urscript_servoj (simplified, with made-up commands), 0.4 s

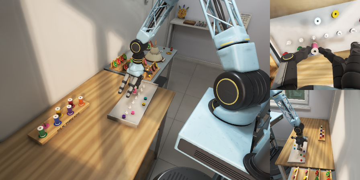R joints 34 40 22 119 -27 27 -83, 600 -148 72, 0 4 -100, 0 100 4, 19, tips 0 -23 175, 30 117 164, 0 19 177, -30 117 163. Torso joints 545. Camera 94 637 713, 44 -69 -58, -81 -58 6
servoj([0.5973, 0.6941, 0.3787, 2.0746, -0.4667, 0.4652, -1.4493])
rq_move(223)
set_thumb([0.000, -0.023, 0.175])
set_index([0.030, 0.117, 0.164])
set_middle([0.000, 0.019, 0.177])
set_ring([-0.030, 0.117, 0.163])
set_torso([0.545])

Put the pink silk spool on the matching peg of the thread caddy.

servoj([0.5704, 0.6201, 0.4352, 2.0655, -0.4130, 0.5498, -1.4236])
rq_move(248)
set_thumb([0.000, -0.013, 0.172])
set_index([0.030, 0.104, 0.172])
set_middle([0.000, 0.004, 0.172])
set_ring([-0.030, 0.104, 0.172])
